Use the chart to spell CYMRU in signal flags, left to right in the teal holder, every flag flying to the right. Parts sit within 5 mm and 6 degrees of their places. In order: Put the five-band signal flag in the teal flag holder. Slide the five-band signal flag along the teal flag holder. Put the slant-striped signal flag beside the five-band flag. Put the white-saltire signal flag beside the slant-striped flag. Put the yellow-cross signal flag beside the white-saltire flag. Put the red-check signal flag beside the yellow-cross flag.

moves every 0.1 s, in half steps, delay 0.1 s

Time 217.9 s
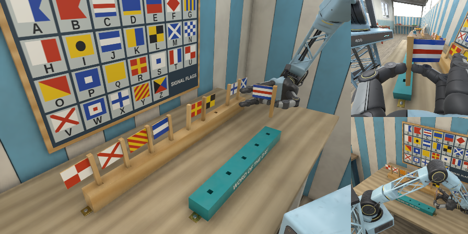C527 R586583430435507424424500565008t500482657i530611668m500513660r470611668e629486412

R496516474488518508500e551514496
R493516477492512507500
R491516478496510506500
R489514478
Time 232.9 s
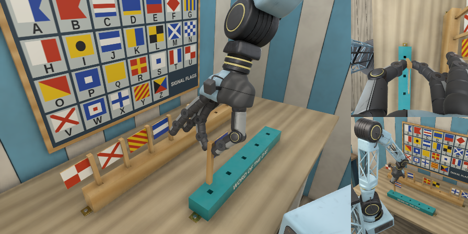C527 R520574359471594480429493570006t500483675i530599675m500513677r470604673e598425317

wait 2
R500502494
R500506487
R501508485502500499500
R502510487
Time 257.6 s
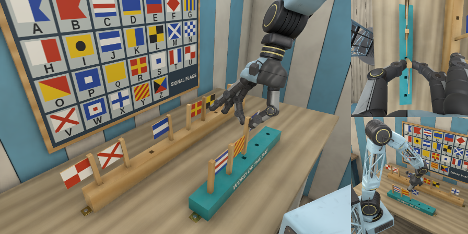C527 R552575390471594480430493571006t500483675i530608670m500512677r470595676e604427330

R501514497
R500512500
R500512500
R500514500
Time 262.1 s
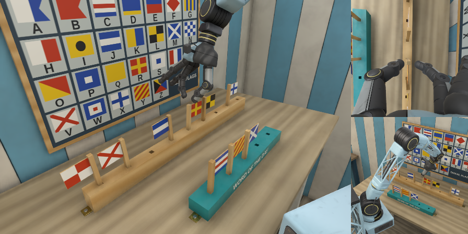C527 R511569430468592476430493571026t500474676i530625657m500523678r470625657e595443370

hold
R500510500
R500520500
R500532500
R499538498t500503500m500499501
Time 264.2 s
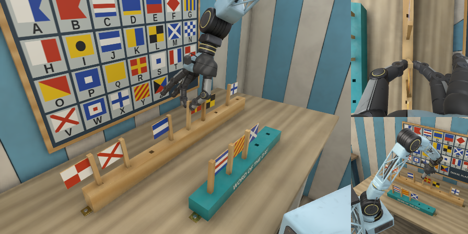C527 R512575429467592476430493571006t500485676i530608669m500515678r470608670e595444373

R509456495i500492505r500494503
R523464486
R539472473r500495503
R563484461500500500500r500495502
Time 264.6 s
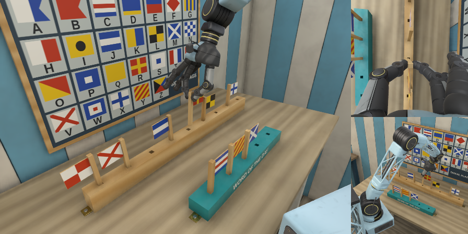C527 R515567427467592476430493571006t500485676i530600675m500515678r470601673e598439365

R581492457502500499500
R595498469501500497500
R603504488501500497500r500497501
R604512502501498497500
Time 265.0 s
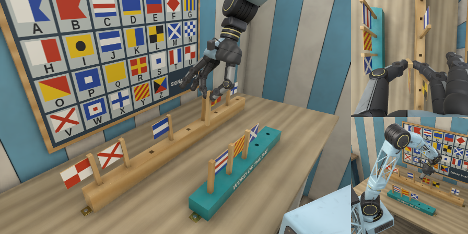C527 R534565420468592478430492571006t500485676i530599675m500515678r470596675e604433353

R604516502501498496500
R596520486503500495500
R584524469
R567522460
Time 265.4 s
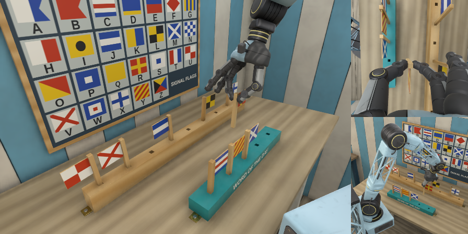C527 R555569418469593480430492571006t500485676i530599675m500515678r470594676e609431347

R551522463501500496500
R534518470
R522512478
R513506489
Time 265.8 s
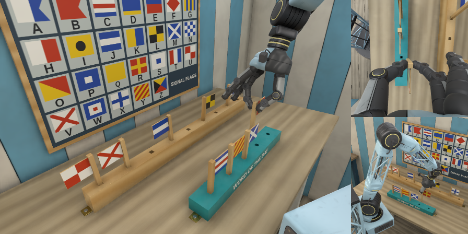C527 R565573410471594480430493571006t500485676i530599675m500515678r470594676e610430343

R507504496
hold
hold
hold
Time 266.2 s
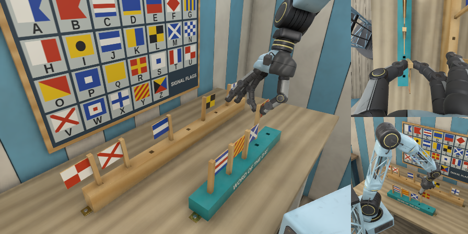C527 R567574410471594480429493570006t500485676i530599675m500515678r470594676e610430342

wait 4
R501502491
R505504482
R506506479
R505508484
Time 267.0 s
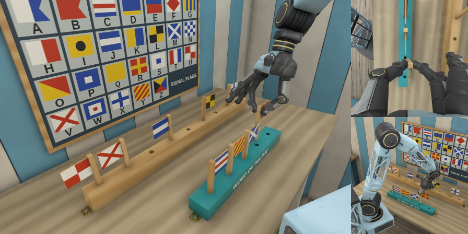C527 R567575407471594480429493570006t500485676i530599675m500515678r470594676e610429341

R503510491
R501512496
R499514498
R500514500
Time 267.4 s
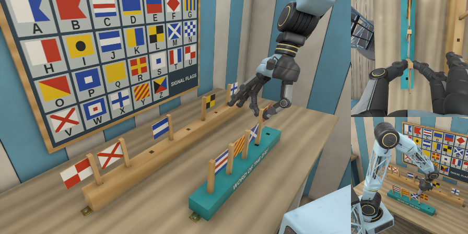C527 R568577405471594480429493571006t500485676i530599675m500515678r470594676e610430342

R500514500
R500514500
hold
hold
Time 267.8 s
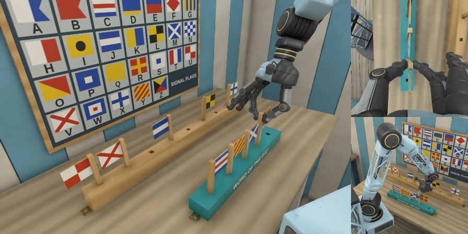C527 R568580405471594480429493570006t500485676i530599675m500515678r470594676e610430344

hold
R500510500
R500520500t500510496m500482492
R502522499t500503499m500494498
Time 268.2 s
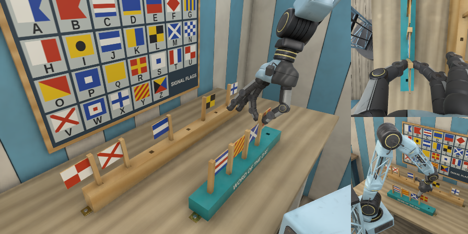C527 R568582405471594480429493570006t500485676i530599675m500515678r470594676e611431346

R502520499t500499500m500501500
R500514500
R500508500t500499500
Rm500500499
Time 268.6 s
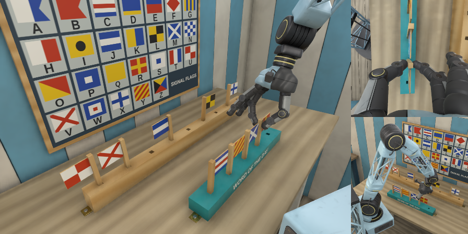C527 R568585405471594480429493570010t500484676i530599675m500517679r470594676e611432349

R499502498t500497500m500502500
Rt500492500i500508495m500507500r500510495
Rt500491500i500515491m500508500r500517491
Rt500494500i500516490m500505500r500517491
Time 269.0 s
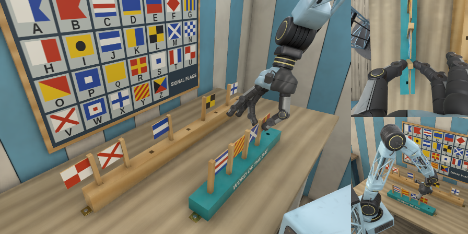C527 R568586405471594480429493570018t500479676i530603673m500521678r470599674e611432349

Ri500514490m500501500r500516489
R500498500i500509493r500514489
R500488500i500508493r500511491
R500476500i500506495
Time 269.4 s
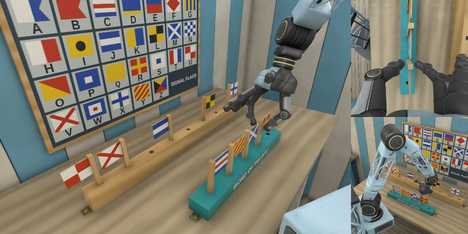C527 R568585405471594480429493570025t500475676i530620661m500523678r470619661e611432348

R497458499r500504497
R493442498500498500500i500504496
R489436497500490500500i500502498
R484440495500484500500
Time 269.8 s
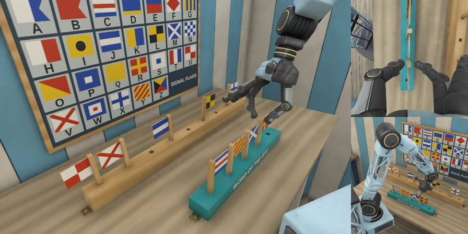C527 R567575405471594480428493569025t500475676i530623658m500523678r470625657e609429338

R465450488498474501500i500503497
R439460480499462503500
R416470473498450501500
R401478467498442501500
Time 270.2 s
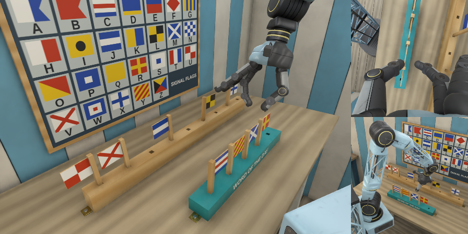C527 R557565401476594474414492551025t500475676i530622659m500523678r470625657e605428336

R394484465498432501500
R393488463498422501500e478520564
R392492463496416501500
R392494463496414501500
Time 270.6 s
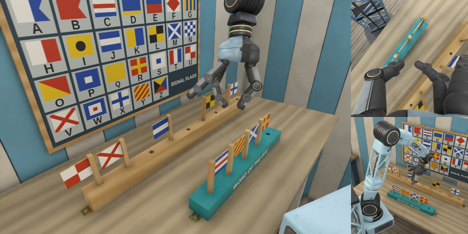C527 R535561393494593465400493499025t500475676i530622659m500523678r470625657e600432348

R390496460498412501500
R392496457498412501500
R392498459498414501500
R392500459498414501500
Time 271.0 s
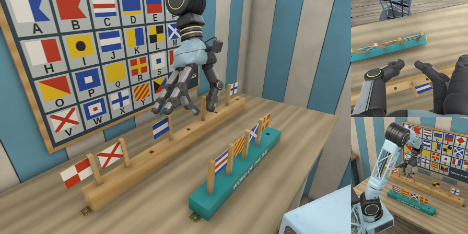C527 R511560385519593467423493437025t500475676i530622659m500523678r470625657e586440363

R392500457500414500500
R394500457500414500500
R395502456500414500500
R397504455500414500500
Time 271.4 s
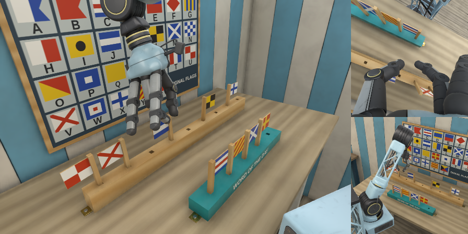C527 R488560376536592485478492403025t500475676i530622659m500523678r470625657e565451371

R397506453502416499500
R397508455502422499500
R400512457502432499500
R405514459501442502500
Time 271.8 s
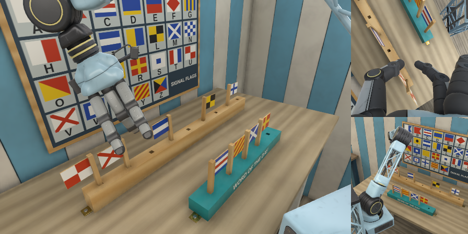C527 R465562367539591509538492408025t500475676i530622659m500523678r470625657e544461370

R415516464501452502500
R430520472503462501500
R447522479503474501500
R462520487501484502500
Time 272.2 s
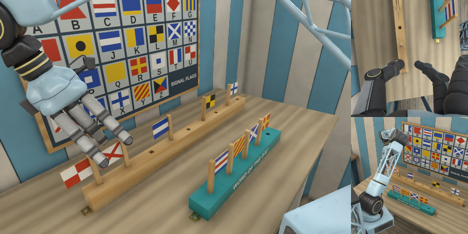C527 R448566359535591522567492426025t500475676i530622659m500523678r470625657e531469366

R479512494
R491508497
R497504499501500502500
hold
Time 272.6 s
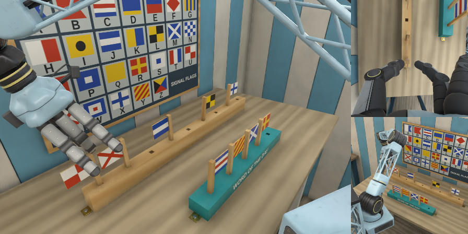C527 R443568358533591523570492429025t500475676i530622659m500523678r470625657e528471366

R503500501
hold
hold
hold
R501508504e499508509
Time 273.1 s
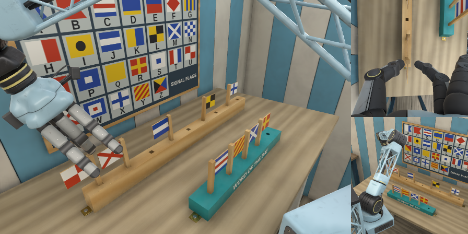C527 R443569358533591524570493429025t500475676i530622659m500523678r470625657e528471366

R502520506
R502532508
R503536503t500502500i500503497m500498500
R503534501t500505500m500494500
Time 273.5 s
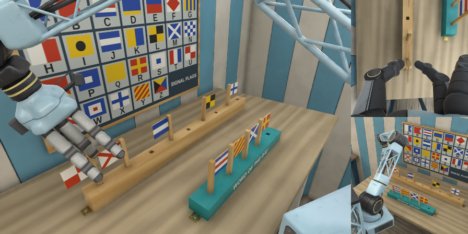C527 R444575359533591524570493429025t500475676i530622659m500523678r470625657e527474368

R503528501t500505500
R503520501t500505500i500503497m500494500
R501512502t500505500m500494500
Rt500505500m500494500
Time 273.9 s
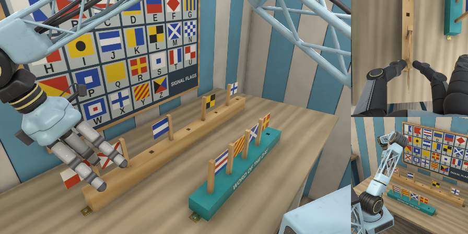C527 R444579359533591524570493429012t500481676i530621660m500516678r470625657e526476369

R500500500t500505500m500494500
Rt500503499i500503497m500495498r500499501
Rt500508496i500500499m500486493r500494505
Rt500513494i500497503m500479489r500493506
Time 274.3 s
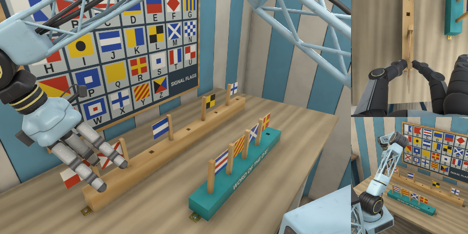C527 R444580359533591524570493429008t500483676i530620662m500514678r470623658e526476369

Rt500514493i500494505m500478489r500493506
Rt500514494i500494505r500492506
R499488498i500493505r500492506
R499478498r500492506
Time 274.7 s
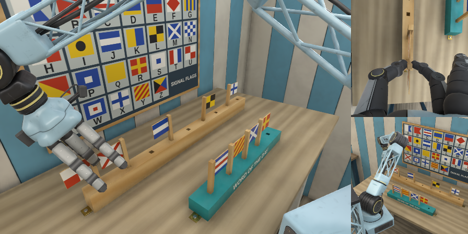C527 R444579359533591524570493429006t500483675i530612667m500513678r470614666e527475368

R501468497i500496503m500478490r500492505
R501460497i500495503r500492505
R503452495i500496502r500493504
R506448492500502500500i500499501r500493504
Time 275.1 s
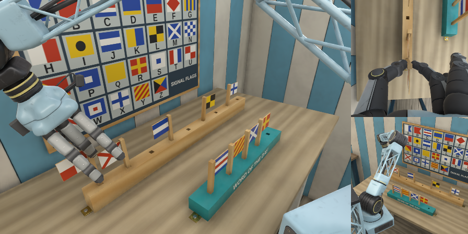C527 R444570359533592524571493429006t500483675i530606671m500513678r470605672e529472367

R520452483500506500500i500497502e521476493
R536460476500510500500
R548474474500516500500i500499501r500497501
R556486480499524498500
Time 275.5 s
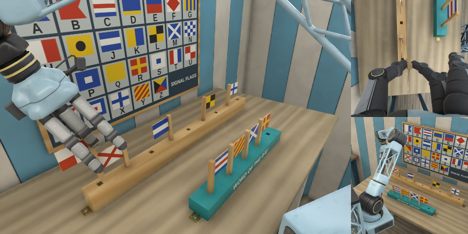C527 R451562354534592521565494424006t500483675i530604673m500513678r470599675e535465365

R567494499499532498500r500497501
R577498524498538501500i500502498r500497501
R586500544498544501500
R590500557497550499500
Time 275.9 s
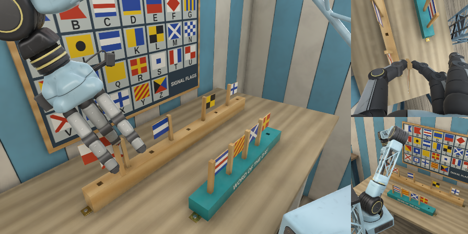C527 R467561357538592511542494410006t500483675i530606671m500513678r470596676e548457367

R590502565497558499500i500496502
R592500569498564501500i500493504e582470520
R591500574498568501500
R589502574498570501500i500495503
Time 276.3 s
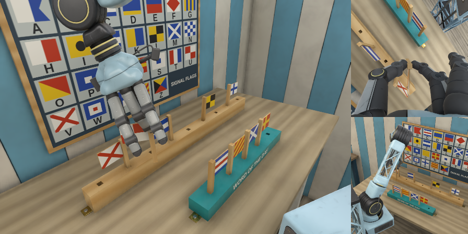C527 R487562372538592492497493400006t500483675i530601674m500513678r470595676e566450370

R587502573500570500500
R587500573500568500500
R587502575500568500500
R587502575500570500500
